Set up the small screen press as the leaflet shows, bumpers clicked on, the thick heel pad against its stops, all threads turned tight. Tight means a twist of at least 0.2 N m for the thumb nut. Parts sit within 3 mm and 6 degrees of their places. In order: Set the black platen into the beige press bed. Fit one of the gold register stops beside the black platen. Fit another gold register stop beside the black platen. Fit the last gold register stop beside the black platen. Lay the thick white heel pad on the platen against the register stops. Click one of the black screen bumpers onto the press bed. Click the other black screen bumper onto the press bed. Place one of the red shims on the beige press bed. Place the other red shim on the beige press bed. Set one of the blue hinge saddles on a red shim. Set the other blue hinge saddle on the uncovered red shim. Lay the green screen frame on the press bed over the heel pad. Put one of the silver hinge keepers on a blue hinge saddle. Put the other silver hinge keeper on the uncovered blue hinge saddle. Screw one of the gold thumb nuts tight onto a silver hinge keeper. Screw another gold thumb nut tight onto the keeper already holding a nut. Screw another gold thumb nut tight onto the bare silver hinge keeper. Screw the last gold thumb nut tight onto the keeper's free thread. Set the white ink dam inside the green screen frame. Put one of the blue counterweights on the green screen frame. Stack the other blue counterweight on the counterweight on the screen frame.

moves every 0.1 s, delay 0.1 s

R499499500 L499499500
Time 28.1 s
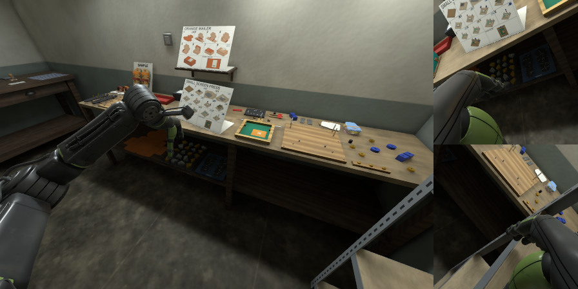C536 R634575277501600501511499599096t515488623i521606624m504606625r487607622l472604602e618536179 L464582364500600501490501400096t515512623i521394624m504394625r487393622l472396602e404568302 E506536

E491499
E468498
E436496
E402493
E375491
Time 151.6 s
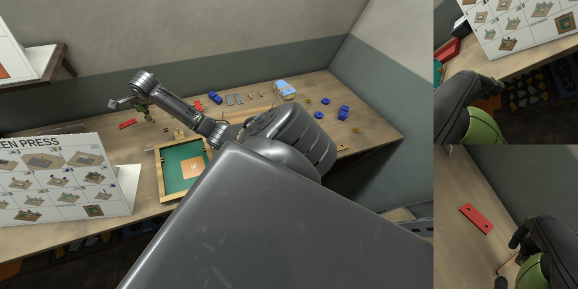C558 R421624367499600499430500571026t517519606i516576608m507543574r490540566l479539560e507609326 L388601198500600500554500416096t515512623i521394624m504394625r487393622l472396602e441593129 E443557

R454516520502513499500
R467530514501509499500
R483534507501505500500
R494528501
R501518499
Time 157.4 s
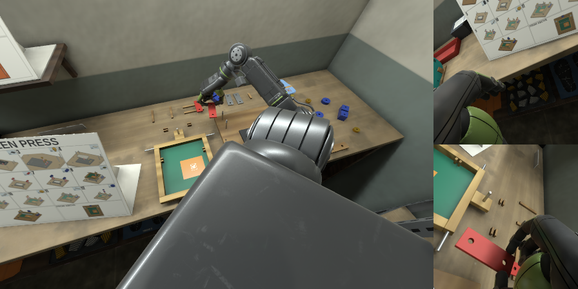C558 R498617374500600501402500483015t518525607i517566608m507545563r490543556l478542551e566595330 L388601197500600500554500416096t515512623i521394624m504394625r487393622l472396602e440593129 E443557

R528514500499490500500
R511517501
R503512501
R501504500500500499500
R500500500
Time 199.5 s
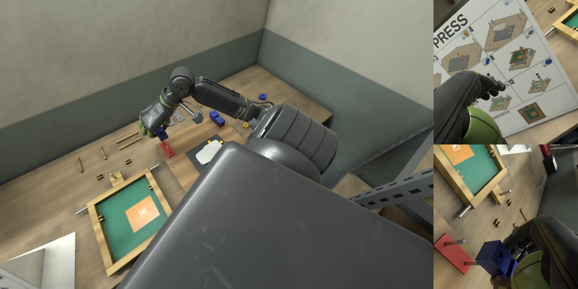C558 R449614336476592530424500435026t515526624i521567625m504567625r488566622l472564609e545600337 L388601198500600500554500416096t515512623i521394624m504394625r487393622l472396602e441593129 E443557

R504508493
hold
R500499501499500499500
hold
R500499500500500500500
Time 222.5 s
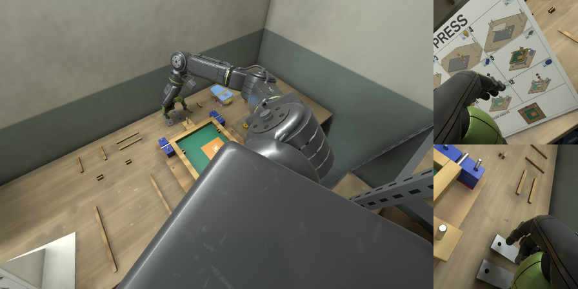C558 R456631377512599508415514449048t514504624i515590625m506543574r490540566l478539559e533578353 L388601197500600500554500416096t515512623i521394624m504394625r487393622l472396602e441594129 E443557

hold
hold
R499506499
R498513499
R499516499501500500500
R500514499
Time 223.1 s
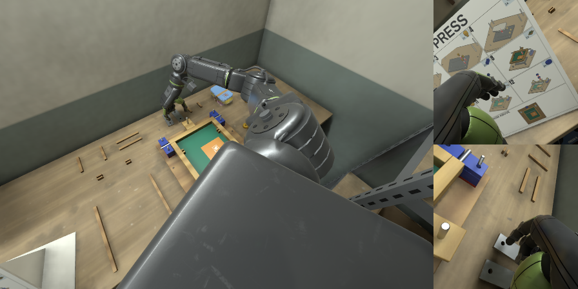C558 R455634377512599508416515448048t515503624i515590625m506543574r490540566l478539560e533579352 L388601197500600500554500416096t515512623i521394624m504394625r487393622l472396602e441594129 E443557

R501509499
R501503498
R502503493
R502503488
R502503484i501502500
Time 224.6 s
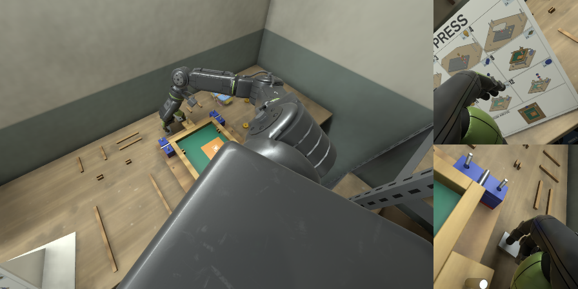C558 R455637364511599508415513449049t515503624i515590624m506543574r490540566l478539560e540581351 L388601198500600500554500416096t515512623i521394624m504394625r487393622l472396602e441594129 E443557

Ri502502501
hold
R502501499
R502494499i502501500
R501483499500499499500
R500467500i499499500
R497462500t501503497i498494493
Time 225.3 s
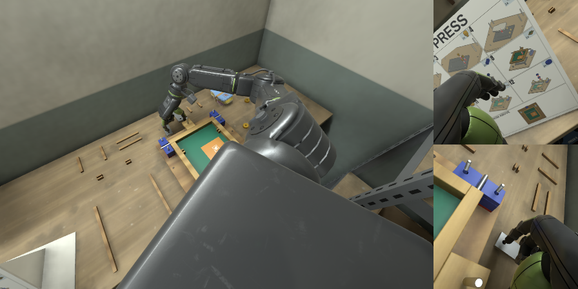C558 R456632363511599508415514448049t515503624i517591625m506543574r490540566l478539560e540580351 L388601197500600500554500416096t515512623i521394624m504394625r487393622l472396602e441594129 E443557

R487477501498500502500t501509490i499487482
R478499501496500505500t501511483i500489483
R475520502496500506500t500510486i500496492
R478531502497500506500t500503492i501497498
R486529501497500505500t500503497
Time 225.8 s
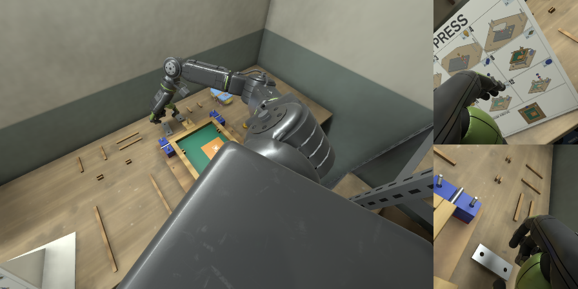C558 R447630364505600503415506448029t516517608i516578609m506543574r490540566l478539560e534581352 L388601197500600500554500416096t515512623i521394624m504394625r487393622l472396602e441594129 E443557

R494519501498500504500t500501499m500500499r500500499
R499507500m501500500r500501500
R501501499r500500501
Rr500500501
hold
R500501500m499500500
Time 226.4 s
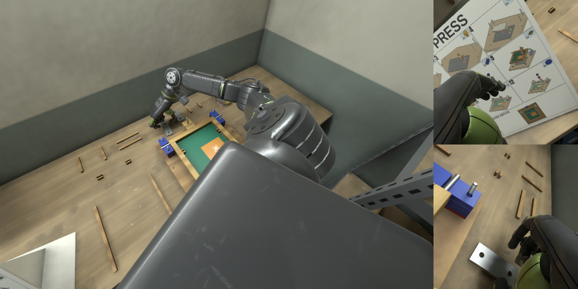C558 R443637364500600501415501448027t516518606i517575608m507543574r490540567l478539560e530586349 L388601197500600500554500416096t515512623i521394624m504394625r487393622l472396602e441594129 E443557

R500508500500501500500
R500514499501502500500
R501516499501503500500e501503499
R500514499
hold
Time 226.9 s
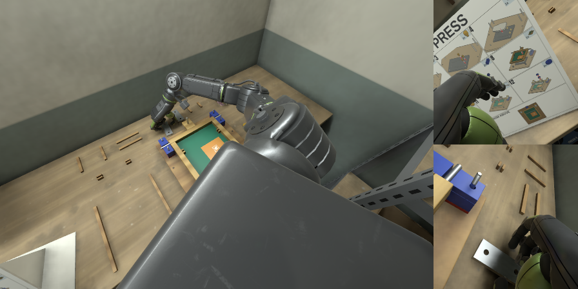C558 R443642364501600501413501450026t516518606i517575608m506543574r490540567l478539560e530587349 L388601197500600500554500416096t515512623i521394624m504394625r487393622l472396602e441594129 E443557

R501502499
Rt500502500i500498500
Rt501512500i501489500
hold
Ri500495500
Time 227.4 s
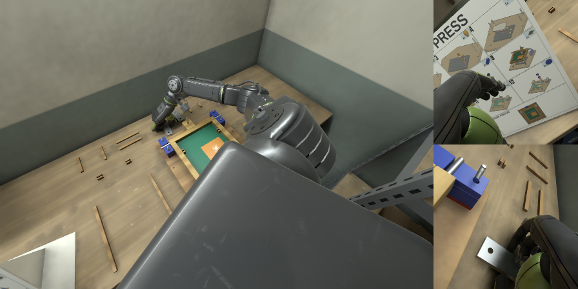C558 R443644364500600501413501450017t516524607i517569607m506543574r490540567l478539560e530588348 L388601197500600500554500416096t515512623i521394624m504394625r487393622l472396602e441593129 E443557

Rt500498500r500500499
Rt500497498i501496498m500500498r500500498l501500499
R500500500t500501498i501492497m501500497r500500497l501500497
Rt500505498i501492497m501500497r500500497
Rt500507498i501492498m500500497r500500497l501500497
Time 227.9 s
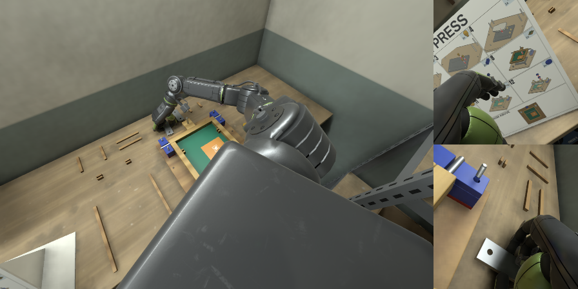C558 R443645364501600501413501450015t517524606i518565607m506543572r490540564l479539558e530588348 L388601197500600500554500416096t515512623i521394624m504394625r487393622l472396602e441593129 E443557

Rt501509497i502490497m500500497r500500497
Rm500500497r500500497l500500498
Rm500500497r500500497l500500498
hold
Rm500500497r500501497l500501498
R501494499
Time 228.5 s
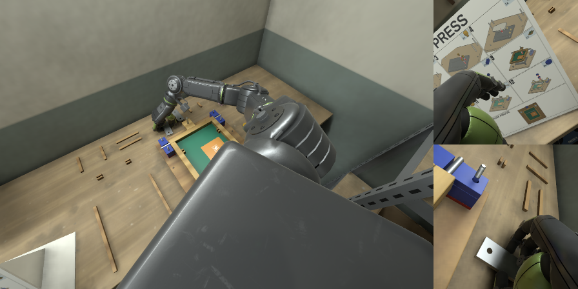C558 R443644364500600501413501450014t518525607i518566608m506543567r490540560l479539554e530588348 L388601197500600500554500416096t515512623i521394624m504394625r487393622l472396602e441593129 E443557

R501485499
R500470501t499508496i501489495m500501498r499501499l500501498
R500457500
R502451492500499500500
R506453480500497500500m500501499r500501499
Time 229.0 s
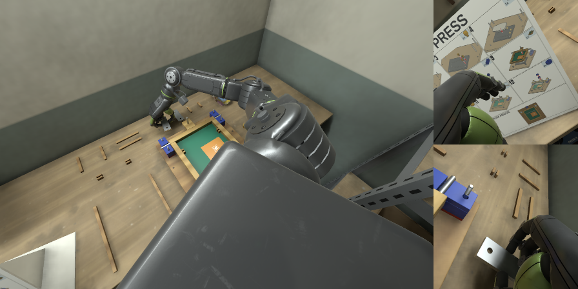C558 R443633364500600502413501451015t517526607i517566608m506544564r490541557l478541551e532584350 L388601197500600500554500416096t515512623i521394624m504394625r487393622l472396602e441593129 E443557

R510467464500496500500
R512485451499495500500
R513497446499494500500
R513501450499494500500
R510506462499495500500
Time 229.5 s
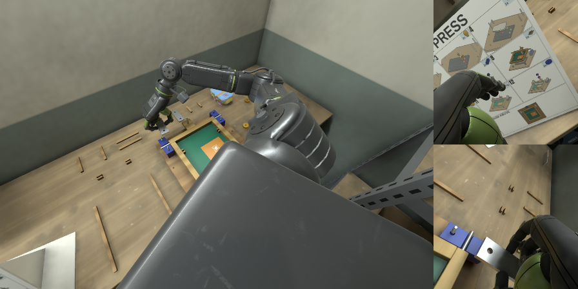C558 R448620345500600502417501444015t517526607i517566608m506545563r490542556l478541551e540579352 L388601197500600500554500416096t515512623i521394624m504394625r487393622l472396602e441593129 E443557

R506511479499497500500
R502510491
R501505497499499500500
hold
hold
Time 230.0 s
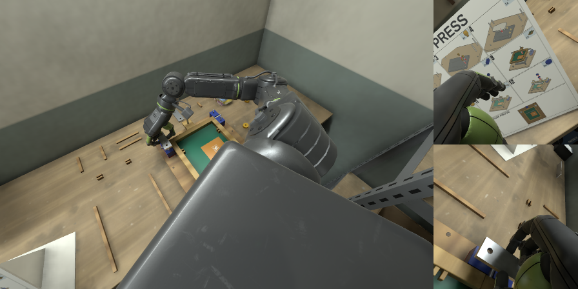C558 R451624334500600501420501440015t517526607i517566608m506545563r490542556l478541551e542580351 L388601197500600500554500416096t515512623i521394624m504394625r487393622l472396602e441593129 E443557

hold
R500500500499499501500
R499501501
R498503501499499501500
R499504501
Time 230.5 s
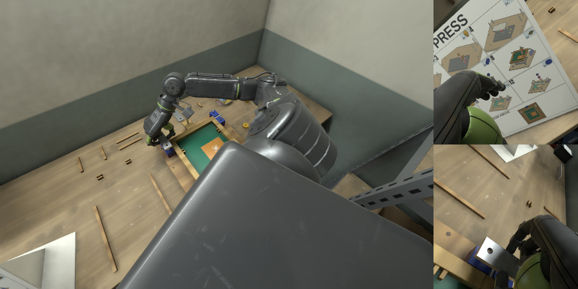C558 R450624334499600500421499439015t517526607i517566608m506545563r490542556l478541551e542581351 L388601197500600500554500416096t515512623i521394624m504394625r487393622l472396602e441593129 E443557

R501504500
R501504500
R501504500
R500504500
R500504500
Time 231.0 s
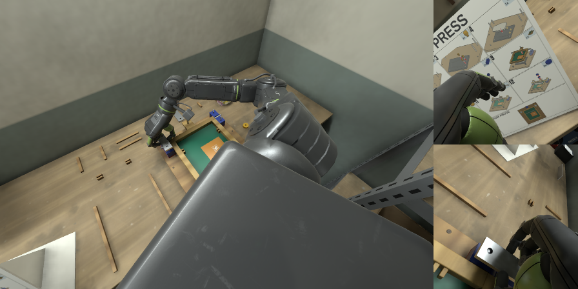C558 R450627334499600499421499438015t517526607i517566608m506545563r490542556l478541551e542582350 L388601197500600500554500416096t515512623i521394624m504394625r487393622l472396602e441593129 E443557

R501504500
R501504500
R501504499
R500503499
hold
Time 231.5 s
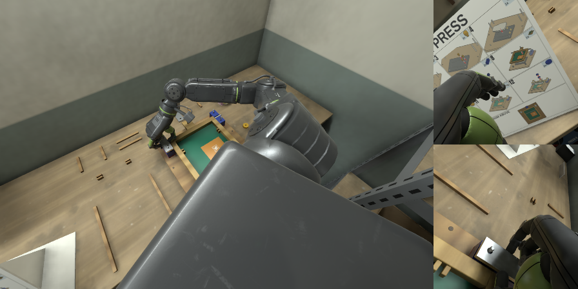C558 R450630334499600499421499438015t517526607i517566608m506545563r490542556l478541551e542583350 L388601197500600500554500416096t515512623i521394624m504394625r487393622l472396602e441593129 E443557

hold
Rt499506497r500501499
Rt500503499i501495498
Rt500499500i500501500r500499500
Rt500497500i500503500r500499500
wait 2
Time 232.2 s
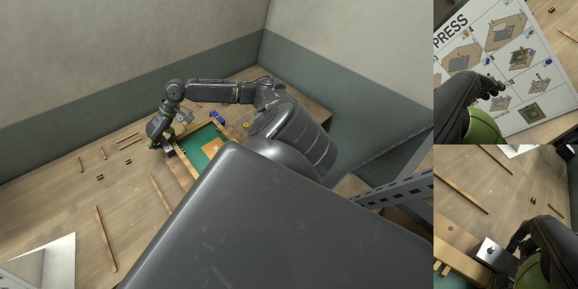C558 R450630334499600499421499438017t517524607i517568608m506545563r490542556l478541551e542583349 L388601197500600500554500416096t515512623i521394624m504394625r487393622l472396602e441593129 E443557

Ri500503500m500499503r500499502l500499501
R501492500t499496500i499506500m500499506r500499506l500498505
R501482501i499505499r500499505l500499504e500490505
R501472512501500501500m500500506
R502468527504500502500i500502500m500500506r500500502l501500502
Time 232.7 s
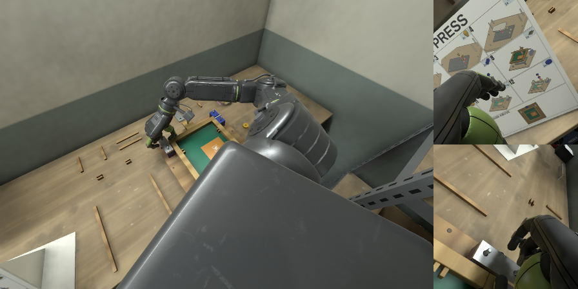C558 R450626334499600499421498438024t516520607i517574608m506544568r490541561l478540555e542581350 L388601197500600500554500416096t515512623i521394624m504394625r487393622l472396602e441593129 E443557

R503475544506500504500i500501500r500500502
R505489556507501505500r500500502
R505498562508501505500m500500501r500500502l500500502
R505500563508501505500r500500502
R505503562508501505500r500500502l500500502
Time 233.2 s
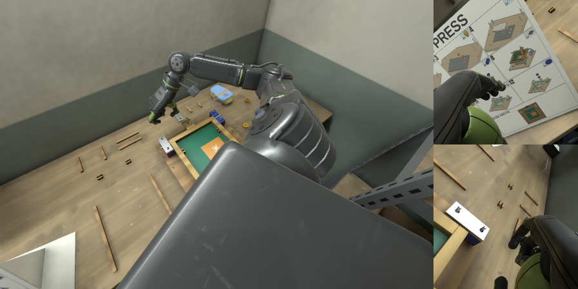C558 R451617358492599510421499439026t516519607i516575608m506544574r490541564l479539557e544575353 L388601197500600500554500416096t515512623i521394624m504394625r487393622l472396602e441593129 E443557

R504508560509501505500r500500502
R503524545507500504500l500500501
R502541524504500502500
R502544509
R501533502
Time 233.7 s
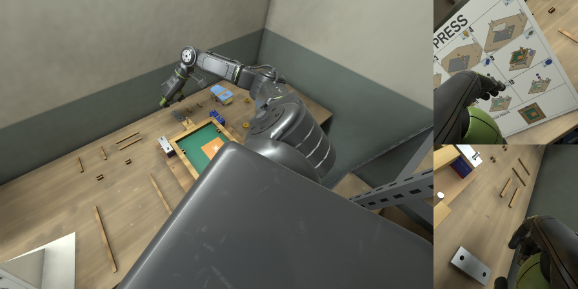C558 R453627385485597520420500440026t516519607i516575608m506544574r490540566l478539559e540579352 L388601197500600500554500416096t515512623i521394624m504394625r487393622l472396602e441593129 E443557

R500517499
R500506498
hold
hold
hold
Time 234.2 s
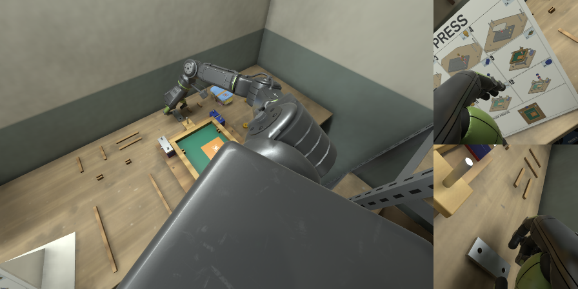C558 R453637385485597521420501440026t516519607i516575608m506544574r490540566l478539559e538583350 L388601197500600500554500416096t515512623i521394624m504394625r487393622l472396602e441593129 E443557

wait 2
Re498506497
Re496514493
Re494519490
R500499500e492520489
Re490519489
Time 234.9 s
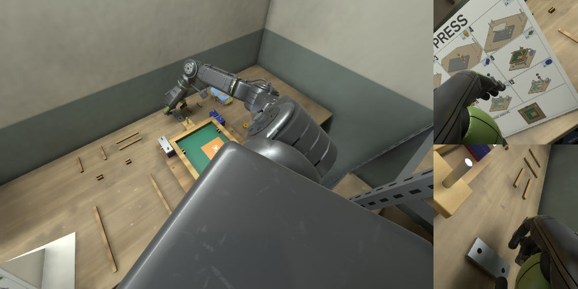C558 R453637385485597521420501440026t516519607i516575608m506544574r490540566l478539559e537587348 L388601197500600500554500416096t515512623i521394624m504394625r487393622l472396602e441593129 E443557

Re489519488
Re488518488
Re487516488
R501499500
hold
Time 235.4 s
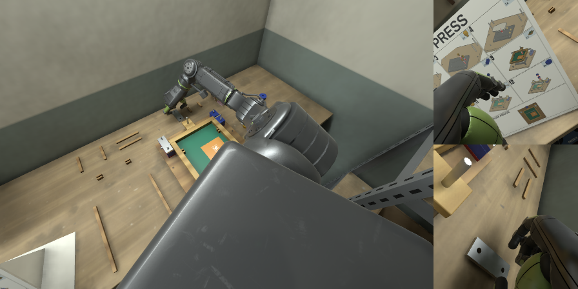C558 R453637385485597521420501440026t516519607i516575608m506544574r490541566l478539559e531597342 L388601197500600500554500416096t515512623i521394624m504394625r487393622l472396602e441593129 E443557

hold
hold
R500506499500500501500
R500513498
R500517497
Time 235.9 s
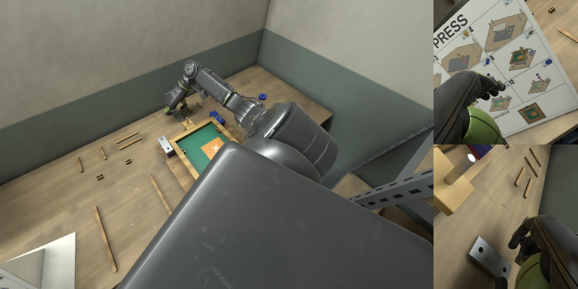C558 R453639385485597521420500440026t516519607i516575608m506544574r490541566l478539559e530598341 L388601197500600500554500416096t515512623i521394624m504394625r487393622l472396602e441593129 E443557

R500515498501500501500
R500509498
hold
R501499500
Rt501506499i501494500
Rt501507500i500498500
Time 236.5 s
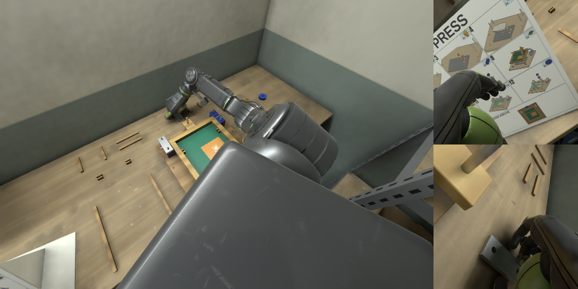C558 R453644385484596522420500440026t516519607i516575607m506544574r490541566l478539559e530600339 L388601197500600500554500416096t515512623i521394624m504394625r487393622l472396602e441593129 E443557

Rt500503499i500497499m500500499r500500499
Rt500505498i501495498m500500497r500500497l501500497
Rt500506497i501492497
Rt501507498i501492498m500500497r500500497
Rt501507499i501493499m500500497r500500497l501500498
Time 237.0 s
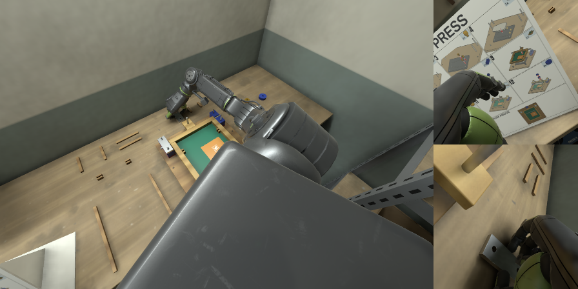C558 R453644385484596522420500440015t517526605i517568606m506544571r490540563l479540557e530600339 L388601197500600500554500416096t515512623i521394624m504394625r487393622l472396602e441593129 E443557

Rm500500497r500500497l500500498
Rt501508498i501492498m500500497r500500497l500500498
Rt501509497i502491497m500500497r500500497l500500498
Rm500500497l500501498
Rm500500497r500501497l500501498
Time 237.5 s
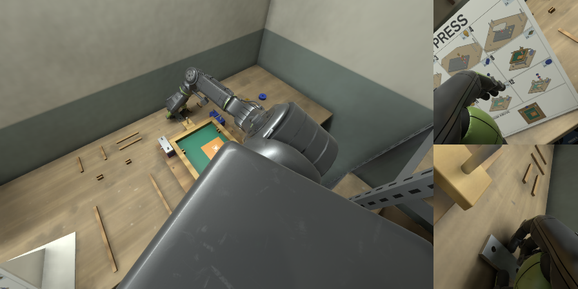C558 R453644385484596522420500440014t517527606i518568607m506544566r490540559l479540553e530600339 L388601197500600500554500416096t515512623i521394624m504394625r487393622l472396602e441593129 E443557

hold
R500499500m500501498l500501499
R500490500r499501499l500501499
R500478500
R500460500
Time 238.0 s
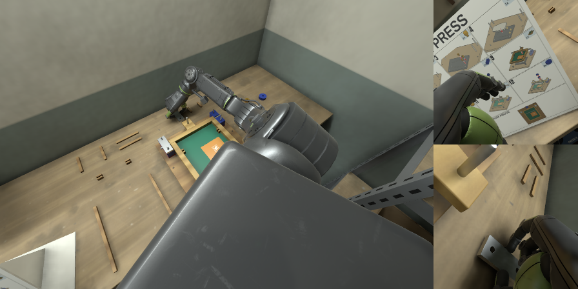C558 R453641385484596522420500440014t517527607i518568607m506545563r490542556l478541551e530600340 L388601197500600500554500416096t515512623i521394624m504394625r487393622l472396602e441593129 E443557

R503448499r500502499
R517447496
R533456491e528491503
R549475487499500499500e542497494
R559491485e551500486
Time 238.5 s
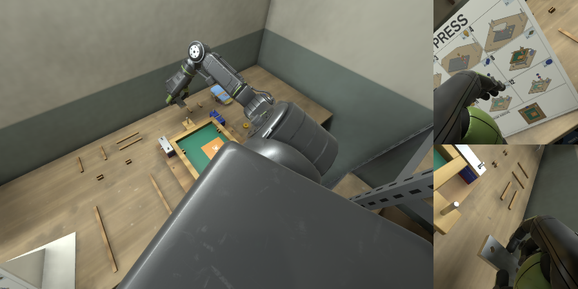C558 R462618382484596522420500440014t517527607i518568607m506545563r490543556l478542551e538594343 L388601197500600500554500416096t515512623i521394624m504394625r487393622l472396602e441594129 E443557

R563498484e553501479
R563499484e548503474
R560503484
R554508486
R537514491
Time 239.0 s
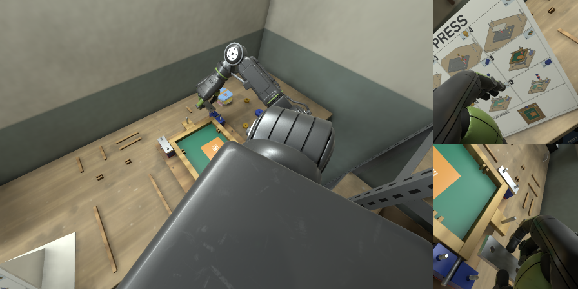C558 R493618374484596522420500440014t517527607i518568607m506545563r490543556l478542551e563596332 L388601197500600500554500416096t515512623i521394624m504394625r487393622l472396602e441594129 E443557

R518518496
R505514499
hold
R500501500500500499500
hold
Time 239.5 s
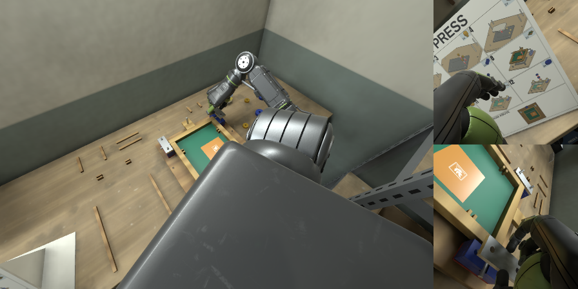C558 R501624373484596521420500440014t517527607i518568607m506545563r490543556l478542551e568598324 L388601197500600500554500416096t515512623i521394624m504394625r487393622l472396602e441594129 E443557

hold
R500500499499500499500
R499502499498501498500
R499503500
R499504500
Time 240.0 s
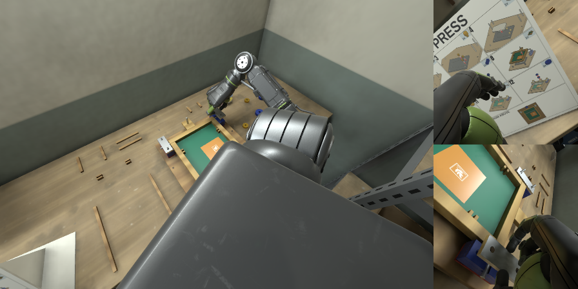C558 R501624373487597520420501440014t517527607i518568607m506545563r490543556l478542551e568598325 L388601197500600500554500416096t515512623i521394624m504394625r487393622l472396602e441594129 E443557

R500504500
R500504500
R500504500
R500504499
R500504499
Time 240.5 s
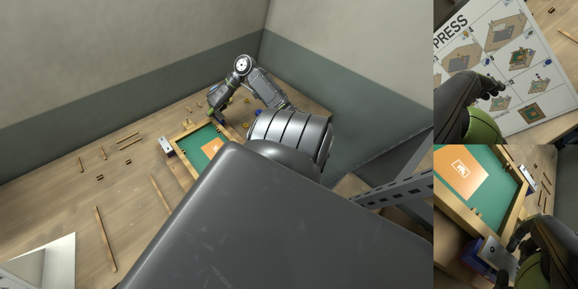C558 R501627373487597520420501440014t517527607i518568607m506545563r490543556l478542551e568599325 L388601197500600500554500416096t515512623i521394624m504394625r487393622l472396602e441594129 E443557

R500504500
R500504500
R499504500
hold
R500499500
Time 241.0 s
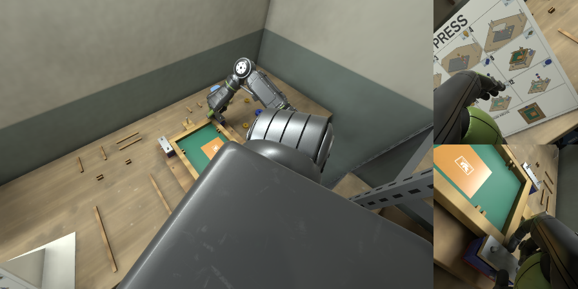C558 R501630373487597520420501441014t517527607i518568607m506545563r490543556l478542551e568599324 L388601197500600500554500416096t515512623i521394624m504394625r487393622l472396602e441594129 E443557

hold
hold
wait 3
Rt500508497i500492497
Rt500503499i500497499
Rt500499500i500501500
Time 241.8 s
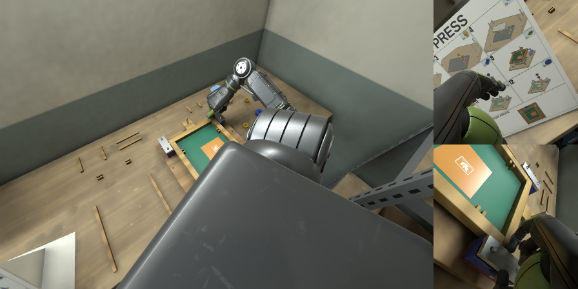C558 R501629373487597520420501440014t517527607i517568607m506545563r490543556l478542551e568599324 L388601197500600500554500416096t515512623i521394624m504394625r487393622l472396602e441594129 E443557

Rt500497500i501503500
hold
Rt500497500i500502500m500499503r500498502l500499502
Rt500496500i499503500m500500506r500499504l500499503
R500491500t499495500i498504500m500500506r500498507l501497504
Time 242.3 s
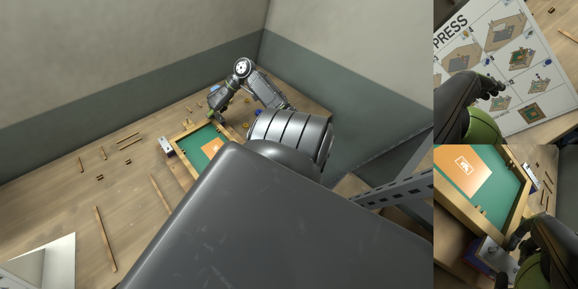C558 R501629373487597520420501440019t517524607i518571607m506544565r490542557l478541552e568599324 L388601197500600500554500416096t515512623i521394624m504394625r487393622l472396602e441594129 E443557

R501481500500501500500m500500506l501499505
R516477501499506500500m500499505r500500504
R535479502497512499500t500500499i500499500m500499504r500500502l500500503
R550489503496516498500t500501500i500499500r500500502
R559500504496519497500l500500502
